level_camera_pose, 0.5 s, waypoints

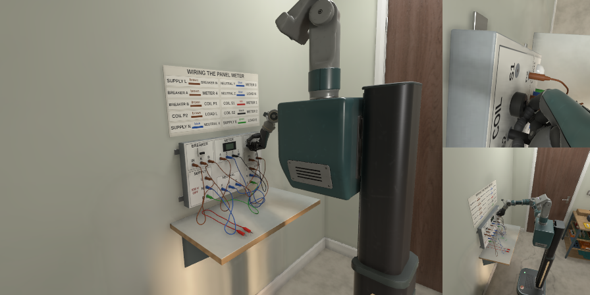R 129 188 1216, -93 36 3, 35 87 35, 0, tips 14 36 105, 18 58 109, 7 45 63, -10 44 56, -23 42 50. Base. Camera 474, -1 15 99, 100 6 0
R532547554407536503535587535000t500500500i500500500m500500500r500500500l500500500 B500500500

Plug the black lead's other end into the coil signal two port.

R533547553407536502534587536000t507522486i505476483l501501500 B501500501
